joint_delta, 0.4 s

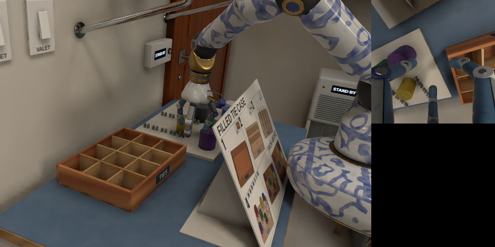R joints -44 52 -61 108 55 51 -79, 521 -15 924, 6 -6 -100, 80 59 1, 69, tips 0 -42 146, 37 21 146, -37 21 146. Torso joints 581. Base. Camera 213 905 1337, 31 -87 -39, -92 -37 10

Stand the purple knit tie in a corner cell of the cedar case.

R578516469515528563662501t500500500i500500500m500500500 B500500500
